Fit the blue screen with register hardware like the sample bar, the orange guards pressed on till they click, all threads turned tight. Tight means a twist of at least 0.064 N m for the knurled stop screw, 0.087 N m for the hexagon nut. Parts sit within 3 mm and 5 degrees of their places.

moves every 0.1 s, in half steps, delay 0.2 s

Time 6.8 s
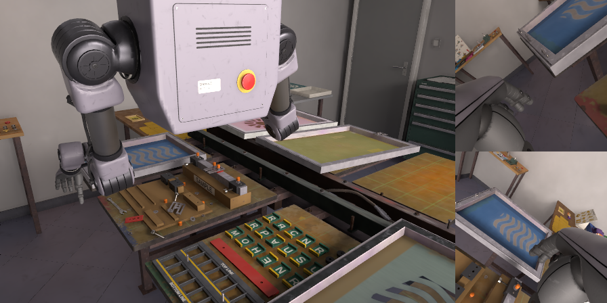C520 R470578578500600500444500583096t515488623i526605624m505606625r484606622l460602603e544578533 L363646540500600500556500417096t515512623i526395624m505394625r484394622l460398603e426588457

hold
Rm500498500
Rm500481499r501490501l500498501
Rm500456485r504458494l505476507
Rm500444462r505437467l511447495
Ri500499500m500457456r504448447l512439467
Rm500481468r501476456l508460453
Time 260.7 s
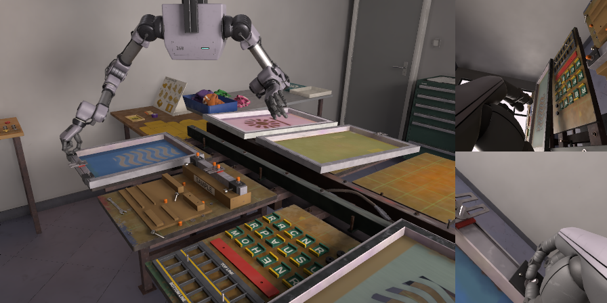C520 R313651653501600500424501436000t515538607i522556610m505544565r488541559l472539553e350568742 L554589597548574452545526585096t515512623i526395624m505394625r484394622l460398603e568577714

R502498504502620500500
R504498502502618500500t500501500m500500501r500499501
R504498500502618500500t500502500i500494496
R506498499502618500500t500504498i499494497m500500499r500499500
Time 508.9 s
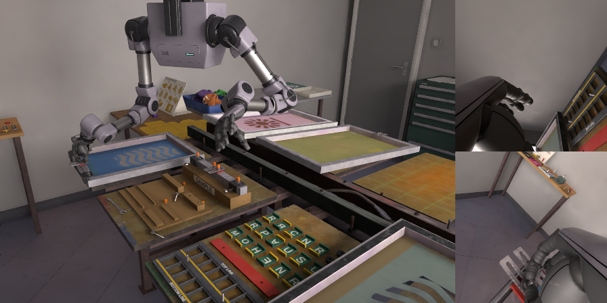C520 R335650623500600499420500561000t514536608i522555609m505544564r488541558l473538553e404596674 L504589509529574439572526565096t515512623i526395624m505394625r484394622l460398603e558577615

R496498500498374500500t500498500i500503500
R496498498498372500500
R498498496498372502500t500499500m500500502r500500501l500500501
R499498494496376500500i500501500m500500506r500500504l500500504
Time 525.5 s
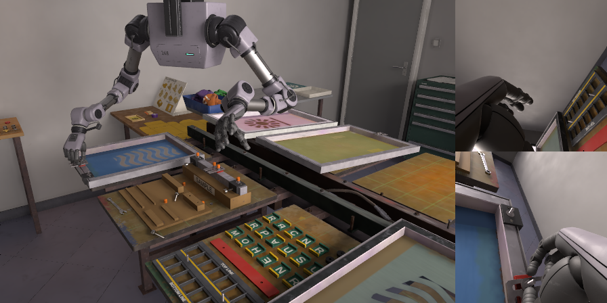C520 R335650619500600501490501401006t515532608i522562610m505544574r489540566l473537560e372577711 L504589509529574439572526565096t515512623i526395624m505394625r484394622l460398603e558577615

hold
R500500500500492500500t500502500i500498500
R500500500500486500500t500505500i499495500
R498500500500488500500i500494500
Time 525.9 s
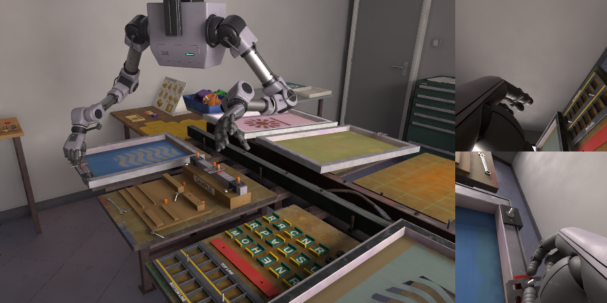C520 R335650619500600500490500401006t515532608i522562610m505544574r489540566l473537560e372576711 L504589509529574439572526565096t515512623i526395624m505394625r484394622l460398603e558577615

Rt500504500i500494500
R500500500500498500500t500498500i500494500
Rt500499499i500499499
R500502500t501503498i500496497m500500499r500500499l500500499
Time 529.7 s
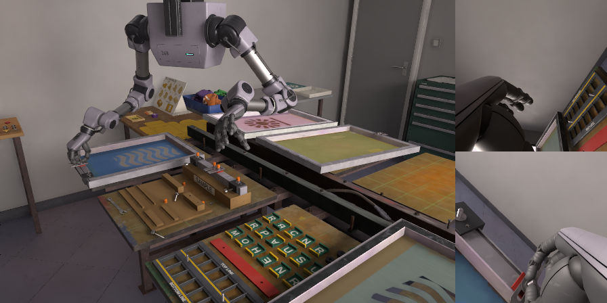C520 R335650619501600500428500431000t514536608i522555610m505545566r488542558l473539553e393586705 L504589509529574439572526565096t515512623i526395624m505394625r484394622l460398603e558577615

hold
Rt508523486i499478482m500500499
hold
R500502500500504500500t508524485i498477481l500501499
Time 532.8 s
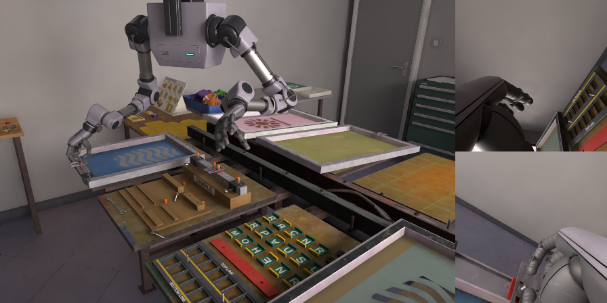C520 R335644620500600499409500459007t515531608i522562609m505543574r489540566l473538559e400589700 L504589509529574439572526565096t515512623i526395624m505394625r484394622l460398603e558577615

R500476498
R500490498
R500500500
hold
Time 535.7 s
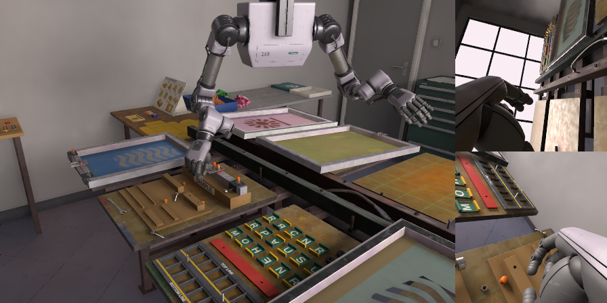C520 R475635548500600500456500410007t515531608i522562609m505543575r489540566l473538559e471588651 L676589572561574471514526596096t515512623i526395624m505394625r484394622l460398603e649577687

hold
hold
hold
R502504498500486500500
R506510497500470500500
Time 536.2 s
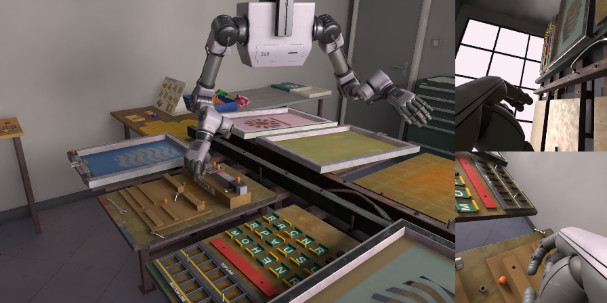C520 R475634548501600500456500410007t515531608i522562609m505543575r489540566l473538559e470588651 L675589571561574471514526596096t515512623i526395624m505394625r484394622l460398603e649577687

R511516495500452500500
R513522491500440500500
R515524489500432500500
R517524490500426500500
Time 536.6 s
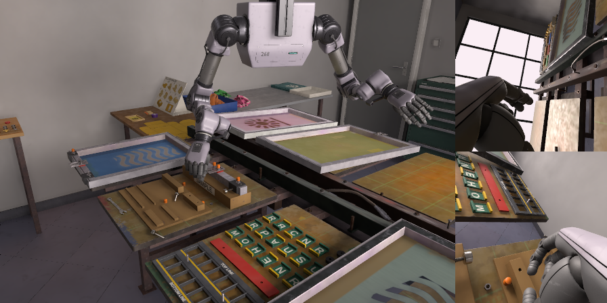C520 R476636547500600500474500403007t515531608i522562609m505543575r489540566l473538559e466586651 L675589571561574471514526596096t515512623i526395624m505394625r484394622l460398603e649577687

R517524490500426498500
R515526489500424498500
R515524487498422498500
R517524488498424498500
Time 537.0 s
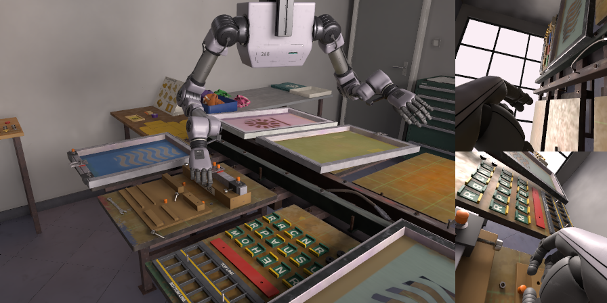C520 R480642545500600501524501403007t515531608i522562609m505543575r489540566l473538559e455582647 L675589571561574472514526596096t515512623i526395624m505394625r484394622l460398603e649577687

R517522490500430500500
R515520491500438500500
R511520493500452498500
R507518495500468498500
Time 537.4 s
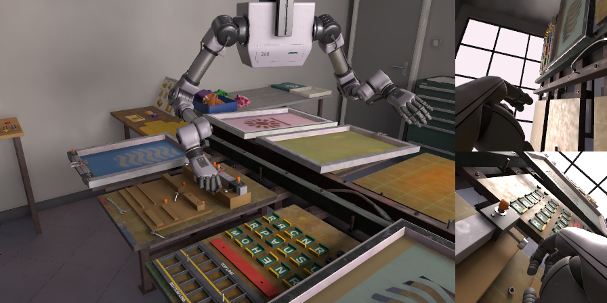C520 R483647543500600500570500428007t515531608i522562609m505543575r489540566l473538559e448580636 L675589571561574472514526596096t515512623i526395624m505394625r484394622l460398603e649577687

R504510498
hold
R502502502502500500500
hold
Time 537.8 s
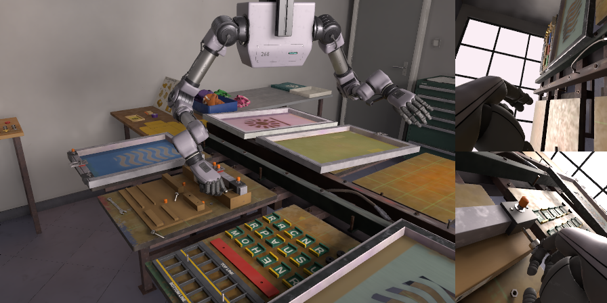C520 R484650542500600500585499448007t515531608i522562609m505543575r489540566l473538559e449581630 L675589571561574471514526596096t515512623i526395624m505394625r484394622l460398603e649577687

hold
R500500500
hold
R498500500
R496500500
hold
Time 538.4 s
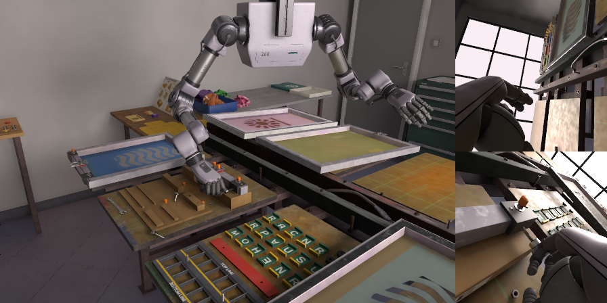C520 R484650542500600501585500448007t515531608i522562609m505543575r489540566l473538559e450581629 L675589571561574471514526596096t515512623i526395624m505394625r484394622l460398603e649577687

hold
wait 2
R500502500
R500516500500502500500
R500530500
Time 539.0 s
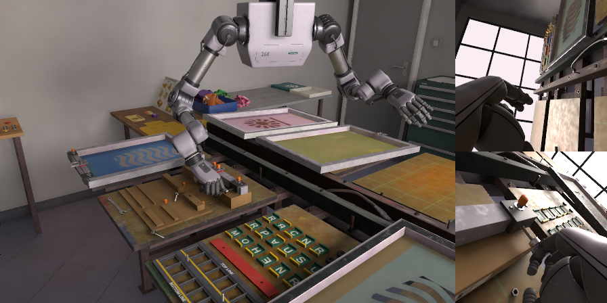C520 R484650542500600501585500448007t515531608i522562609m505543575r489540566l473538559e449581629 L675589571561574471514526596096t515512623i526395624m505394625r484394622l460398603e649577687

R502538500498502500500
R500538500
R500532500
R500522498
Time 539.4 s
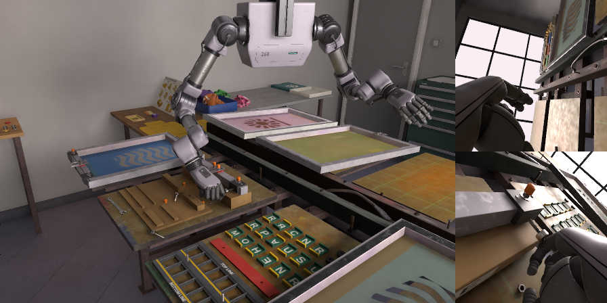C520 R484656542500600500585500447007t515531608i522562609m505543575r489540566l473538559e452583629 L675589571561574472514526596096t515512623i526395624m505394625r484394622l460398603e649577687

R500512498
hold
hold
hold
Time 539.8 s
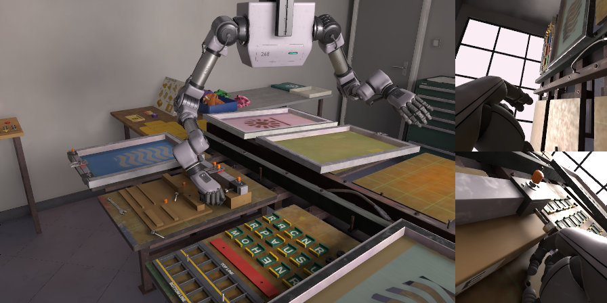C520 R484660542500600500584500446007t516531608i522562609m505543575r489540566l473538559e456585628 L675589571561574471514526596096t515512623i526395624m505394625r484394622l460398603e649577687

hold
hold
hold
hold
hold
Rt499500501
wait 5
Rt499501500
hold
hold
R498502502500500500500
hold
Rt499500499
hold
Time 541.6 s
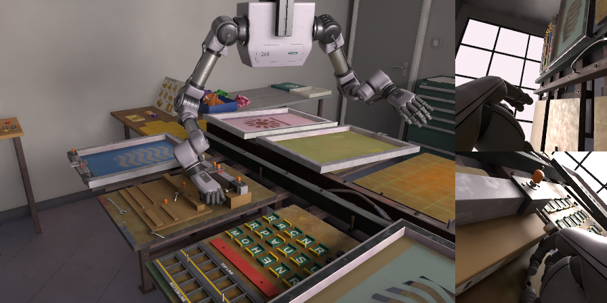C520 R484660542499600500584500446006t515531609i522562609m505543575r489540566l473538559e456585629 L675589571561574471514526596096t515512623i526395624m505394625r484394622l460398603e649577687

hold
hold
hold
hold
Rt499499501
hold
hold
hold
hold
hold
Rt499499500
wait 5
Rt500503500i500497500
Rt500505500i499495500
hold
R500502500i500495500
Rt500502500i500495500
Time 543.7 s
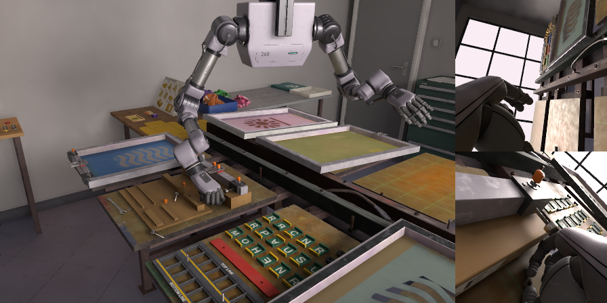C520 R484660542499600500584500446002t516534608i522559609m505543575r489540566l473538559e456585629 L675589571561574471514526596096t515512623i526395624m505394625r484394622l460398603e649577687

Rt500498500i500499500
Rt501501499i500499499m500500498r500500499l500500499
Rt501503498i500498498m500500497r500500497l500500497
R500498500t501505498i500496498m500500497
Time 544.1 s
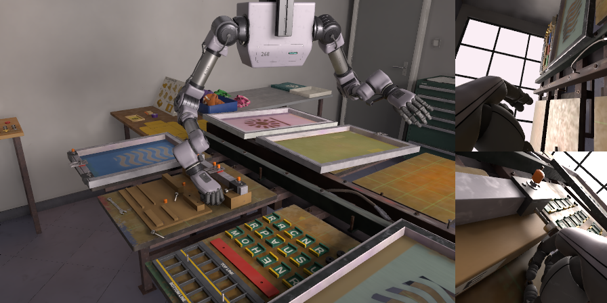C520 R484660542500600500584500446000t515535608i522556610m505543574r489540566l473538559e456585629 L675589571561574471514526596096t515512623i526395624m505394625r484394622l460398603e649577687

R500490500t500504499m500500497r500500497
R500478500m500500497r500500497l500500498
R500470500t500503499i500497499m500500497l500500498
R500458500t500502499i500498499m500500497r500501498
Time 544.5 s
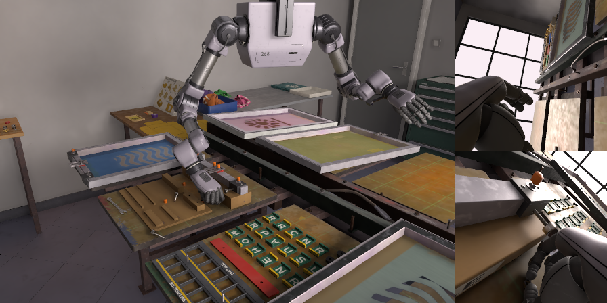C520 R484659542500600500584500446000t516536608i522555609m505543571r489540562l473538557e455585629 L675589571561574471514526596096t515512623i526395624m505394625r484394622l460398603e649577687

R498438500m500501498l500501499
R498420500
R500408500
R502418500
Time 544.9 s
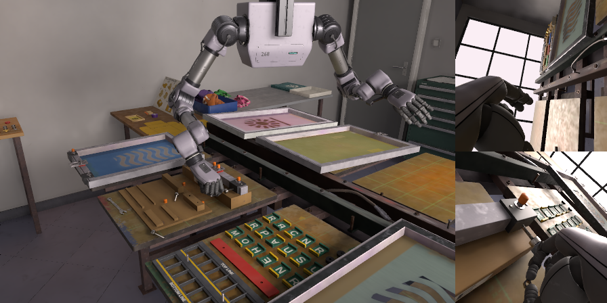C520 R484648542500600500584500446000t515536608i522555609m505544567r489541560l473538555e450582630 L675589571561574471514526596096t515512623i526395624m505394625r484394622l460398603e649577687

R500434500i500497499
R500458500t501503499
R500480500r500501499
hold
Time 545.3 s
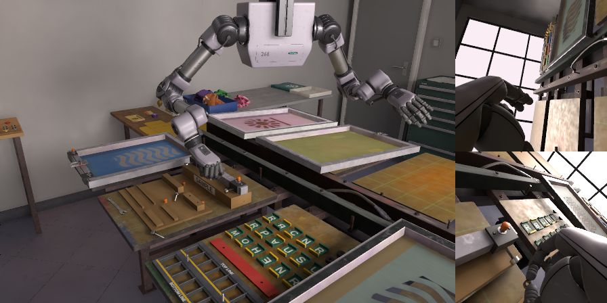C520 R484633542499600500584500446000t515536608i522555609m505544567r488541560l473538554e438572629 L675589571561574471514526596096t515512623i526395624m505394625r484394622l460398603e649577687

hold
Rt500502499r500500501
Rm500500501 B499498500
B497493500
B494485500
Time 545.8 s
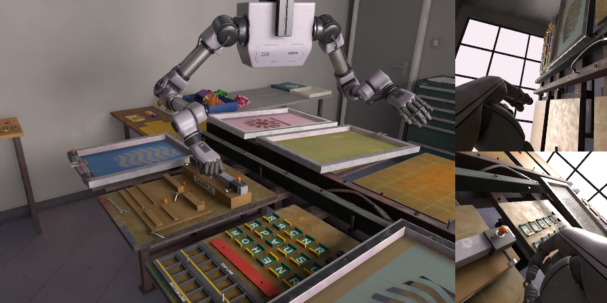C520 R484631542500600500584500446000t516536608i522555610m505544567r488542559l473538554e436570629 L675589571561574471514526596096t515512623i526395624m505394625r484394622l460398603e649577687

B491475500
B488467500
B485460500
B482453500
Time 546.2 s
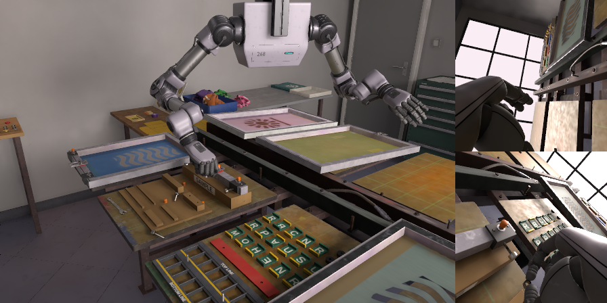C520 R478631543500600500584500446000t515536608i522555610m505544568r488542560l473538554e430570629 L670589572561574471514526596096t515512623i526395624m505394625r484394622l460398603e643577687

B480446500
B478441500
B477437500
B475433501
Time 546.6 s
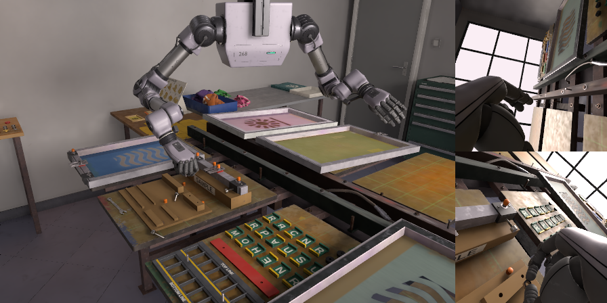C520 R458631545500600500584500446000t515536608i522555610m505544568r488542560l473538554e410570632 L650589575561574472514526596096t515512623i526395624m505394625r484394622l460398603e623577690

B474431501
B474432500
B474431500
B475432500
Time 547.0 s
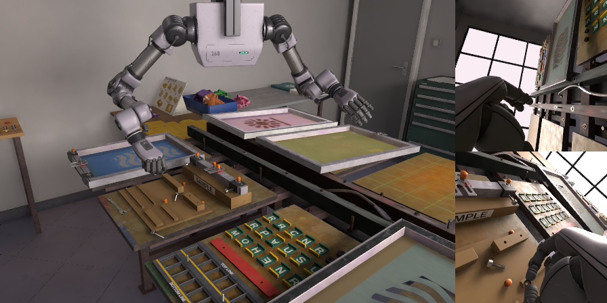C520 R429631548500600500584500446000t515536608i522555610m505544568r488542560l473538554e381570635 L621589578561574472514526596096t515512623i526395624m505394625r484394622l460398603e595577693

B476435500
B477439500
B479444500
B481449500
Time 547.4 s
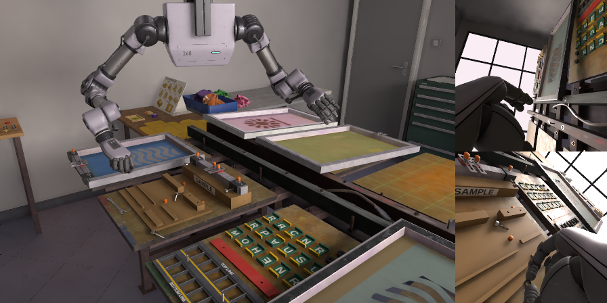C520 R400631552500600500584500446000t515536608i522555610m505544568r488542560l473538554e352570638 L591589581561574472514526596096t515512623i526395624m505394625r484394622l460398603e565577697

B484457500
B486463501
R502500500 B489471501
B493480500
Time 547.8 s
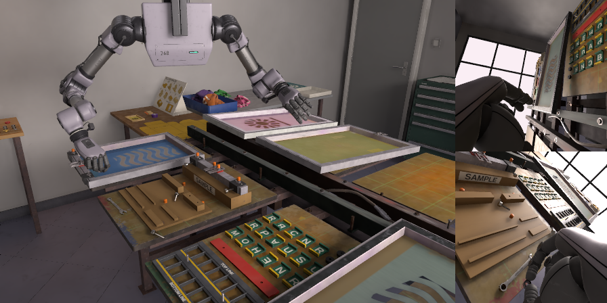C520 R377631554500600500584500446000t515536608i522555610m505544568r488542560l473538554e329570641 L569589584561574472514526596096t515512623i526395624m505394625r484394622l460398603e542577699

B496488500
hold
hold
hold
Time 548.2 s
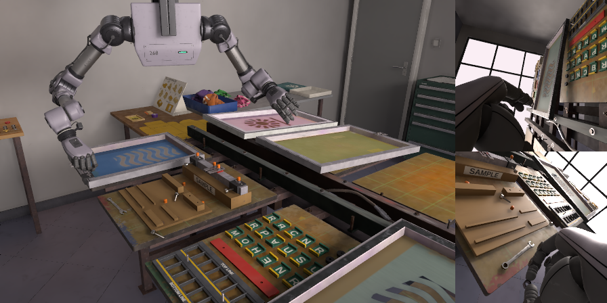C520 R367631555500600500585500447000t515536608i522555610m505544568r488542560l473538554e319570642 L559589585561574472513526596096t515512623i526395624m505394625r484394622l460398603e532577701

hold
hold
R495502516502486500500
R489506533506470499500
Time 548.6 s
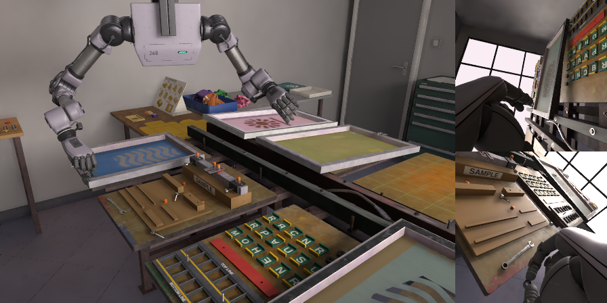C520 R368631555500600500585500447000t515536608i522555610m505544568r488542560l473538554e319570642 L559589585561574472513526596096t515512623i526395624m505394625r484394622l460398603e532577701

R479508552510452499500
R476510562512442499500
R473512572514432499500
R473512578514428497500t501503499i500497498
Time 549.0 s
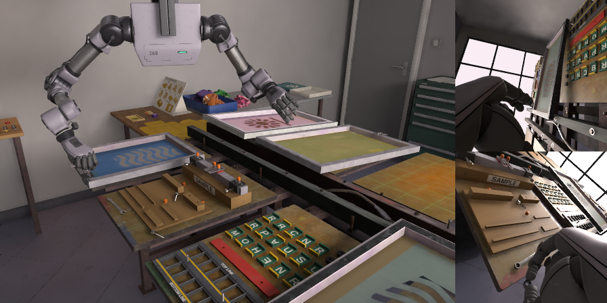C520 R366632561500600503593501464000t515536608i522555610m505544568r488542560l473538554e315565640 L559589585561574472513526596096t515512623i526395624m505394625r484394622l460398603e532577701

R472512582514424497500i500496498m500500499r500500499
R473512580516426499500t501504499i500496497m500500498l500501499
R475514574516430499500r500500498
R478514562514440499500m500500498l500501498
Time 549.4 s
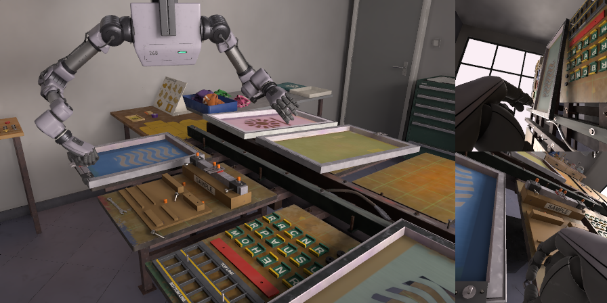C520 R360635577497599511599502512000t516536608i522555610m505544568r488542560l473538554e312562638 L559589585561574472513526596096t515512623i526395624m505394625r484394622l460398603e532577701

R486522541508462499500i500496498m500500498
R494528520504482500500
R499522506t500505498i500497499
Rt500504498i500498499m500500501l500500501
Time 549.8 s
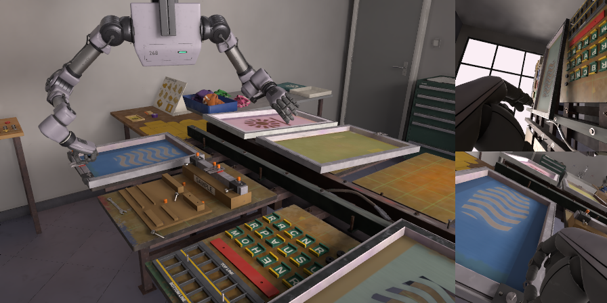C520 R355638590492598517586498551000t515535609i522554609m505544565r488542558l472540553e318568640 L559589586561574472513526596096t515512623i526395624m505394625r484394622l460398603e532577701

Rm500500502r500500501l500499501
Rl500499502
Rm500500502r500500502
hold
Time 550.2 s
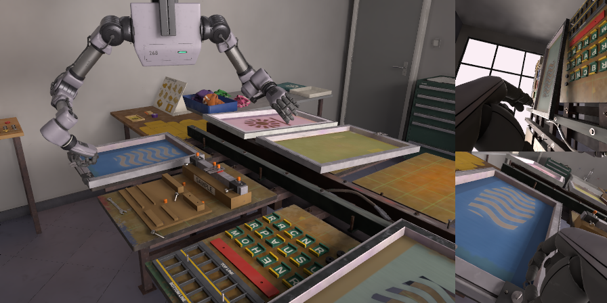C520 R355641591491598517585498553000t515536609i522555609m505544566r488542558l472539553e321572640 L559589585561574472513526596096t515512623i526395624m505394625r484394622l460398603e532577701

hold
R502500500
hold
hold
hold
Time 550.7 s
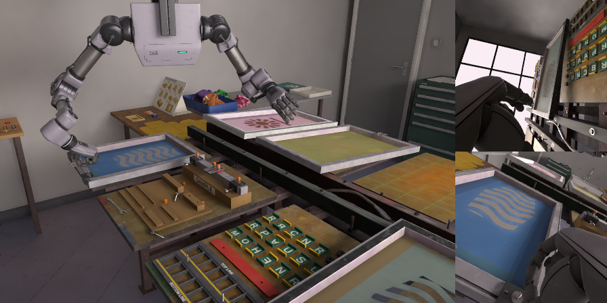C520 R355641591491598517585498553000t515536609i522555609m505544567r488542560l473539554e321572640 L559589585561574472513526596096t515512623i526395624m505394625r484394622l460398603e532577701

R500508500493498509500
R500518500486498519500
R502522502488498517500
R500518502
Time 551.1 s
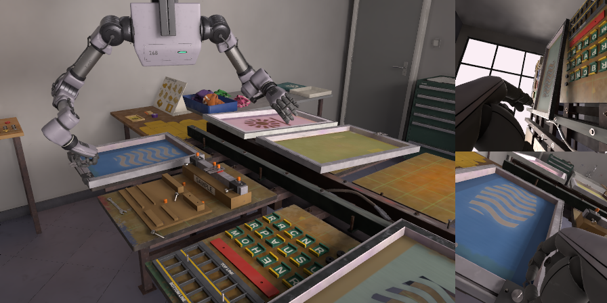C520 R355642590487598514585503553000t515536609i522555609m505544567r488542560l473539554e322573641 L559589585561574472513526596096t515512623i526395624m505394625r484394622l460398603e532577701

R498512498
R498508498
R500506500
hold
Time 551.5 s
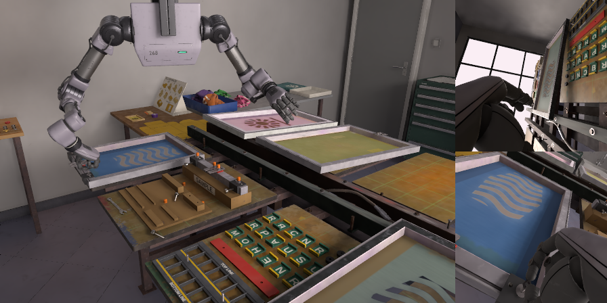C520 R355645590482598511584510554000t515536609i522555609m505544567r488542560l473539554e327576644 L559589585561574472513526596096t515512623i526395624m505394625r484394622l460398603e532577701

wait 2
R500502500
R500504500
R500506500
R500508500
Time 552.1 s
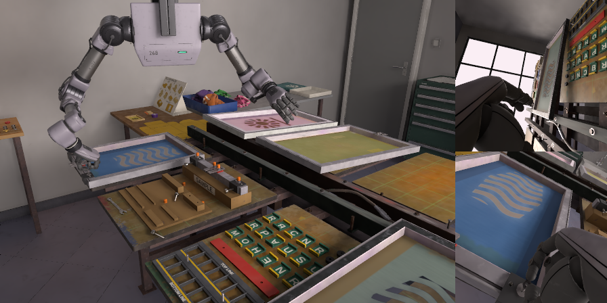C520 R355646591482598511584510554000t515536609i522555609m505544567r488542560l473539554e327577644 L559589585561574472513526596096t515512623i526395624m505394625r484394622l460398603e532577701

R500512500
R502516500
R502512500
R500506500
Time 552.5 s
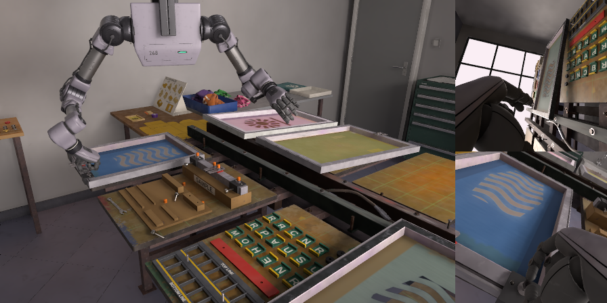C520 R355648591482598511584510554000t515536609i522555609m505544567r488542560l473539554e329578645 L559589585561574472513526596096t515512623i526395624m505394625r484394622l460398603e532577701

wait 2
Rt501503499i500498500
Rt500501500i500499500
Rt500499500i500501500
hold
Rt500498500i500502500
Rt500497500i500504500m500500503r500499502l500499502
Ri500504500m500499505r500499504l500499503
Rt500499500m500499505r500499504l500499504
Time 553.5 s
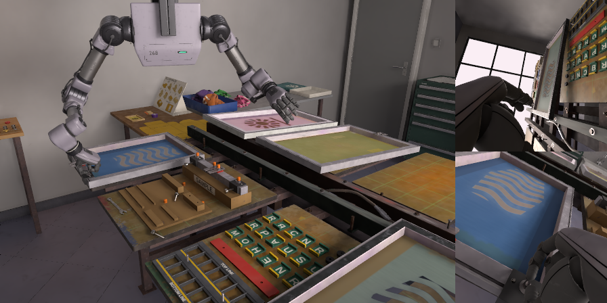C520 R355649591482598511584510554000t515535609i522556609m505544567r488542560l473539554e330579645 L559589585561574472513526596096t515512623i526395624m505394625r484394622l460398603e532577701

R500500500498500498500t501500500m500500504r500499503
R498500500493500489500r500500502l500500502
R496500502488500481500
R494500503486500477500r500500501
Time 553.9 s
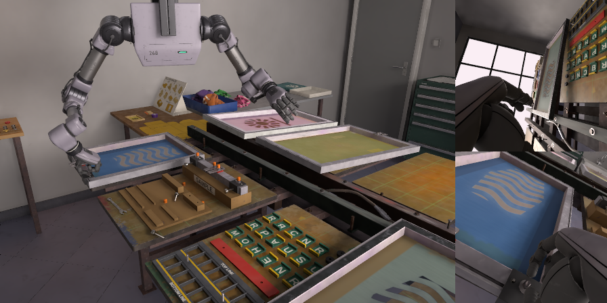C520 R355649590482598510584510553004t515533609i522559609m505543573r489540564l473537558e330579645 L559589585561574472513526596096t515512623i526395624m505394625r484394622l460398603e532577701

R496500502486500477500
R498500500491498483500
R498500500497490492500
R502502502498470498500
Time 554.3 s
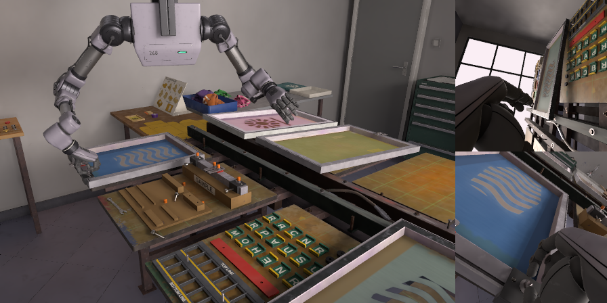C520 R355649590496600502585502553004t516533609i522560609m505544574r489540566l473538559e321571646 L559589585561574472513526596096t515512623i526395624m505394625r484394622l460398603e532577701

R502502502500452500500
R502500500500462500500
hold
hold
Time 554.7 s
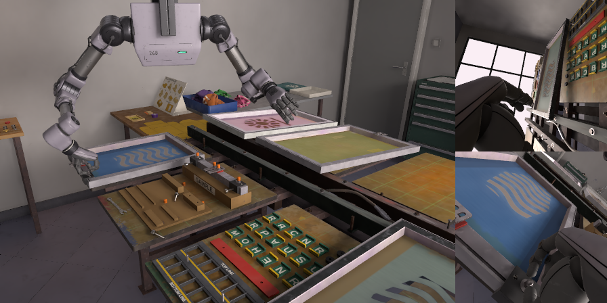C520 R355650591500600499573500568004t516533609i522560609m505544574r489540566l473538559e324574645 L559589586561574472513526596096t515512623i526395624m505394625r484394622l460398603e532577701

hold
R500500500500528500500t500502500i500498500
R500500498500552500500t500505500i500495500
R496498500502544500500
